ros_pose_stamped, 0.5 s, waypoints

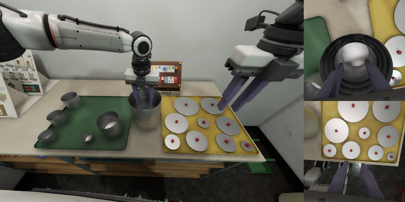R 380 -210 268, 0 0 -100, 0 -100 0, 32. L 487 78 144, 0 0 -100, 0 -100 0, 56. Base. Head 6 46. Camera 150 8 506, 69 7 -72, 10 -100 0
right_pose: {position: {x: 0.3805, y: -0.2098, z: 0.2681}, orientation: {x: -1.000, y: 0.000, z: 0.000, w: 0.002}}
right_gripper: {position: 0.0320}
left_pose: {position: {x: 0.4874, y: 0.0785, z: 0.1444}, orientation: {x: -1.000, y: 0.001, z: -0.001, w: 0.001}}
left_gripper: {position: 0.0559}
base: {forward: 0.0000, left: 0.0000, turn_left: 0.000}
head: {pan: 0.098, tilt: 0.803}

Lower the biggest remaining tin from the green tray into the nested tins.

right_pose: {position: {x: 0.3807, y: -0.2091, z: 0.2682}, orientation: {x: -1.000, y: 0.000, z: -0.001, w: 0.001}}
left_pose: {position: {x: 0.4616, y: 0.1362, z: 0.2044}, orientation: {x: -1.000, y: -0.001, z: -0.001, w: 0.000}}
head: {pan: 0.100, tilt: 0.803}
